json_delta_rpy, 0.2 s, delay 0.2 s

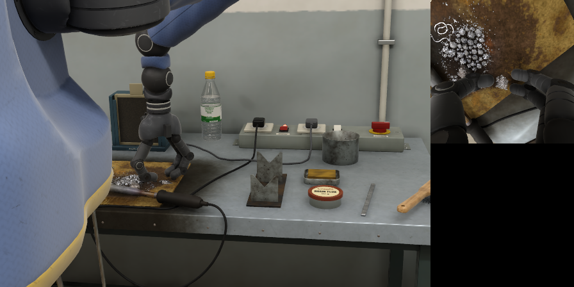R 745 -95 11, -1 0 -100, 67 -74 0, 30, tips 0 -27 159, 15 25 160, -15 25 160. Camera -696 -507 555, 94 18 -29, 18 -98 -3

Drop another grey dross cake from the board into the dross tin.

{}
